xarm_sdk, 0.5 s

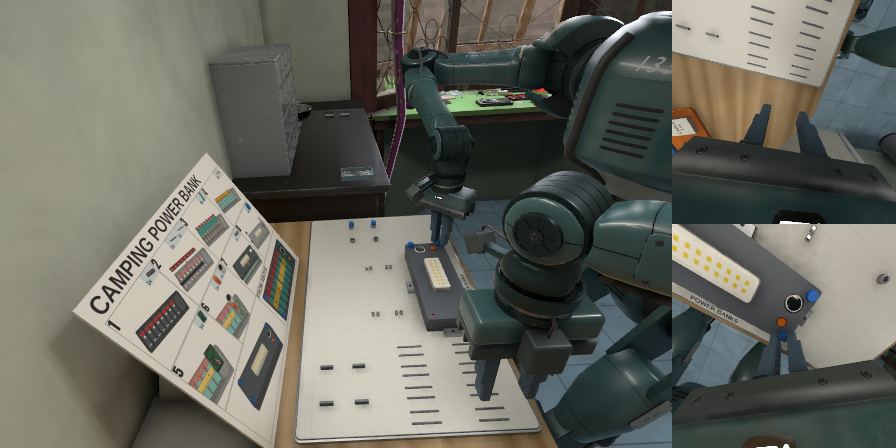R 313 -110 55, 0 0 -100, 70 -71 0, 11. L 360 298 138, 0 -1 -100, -100 1 0, 37. Base. Camera 530 539 499, 0 -86 -52, -100 3 -5
right.set_servo_cartesian([312.5, -110.3, 54.6, -179.9, -0.1, 44.6])
right.set_gripper_position(84)
left.set_servo_cartesian([360.4, 297.5, 137.6, -180.0, -0.3, -90.5])
left.set_gripper_position(286)
base.move(0.0, 0.0, 0.0)

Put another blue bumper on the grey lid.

right.set_servo_cartesian([312.5, -110.3, 44.1, -179.9, -0.1, 44.1])
right.set_gripper_position(4)
left.set_servo_cartesian([360.2, 297.6, 137.6, -180.0, -0.3, -90.5])
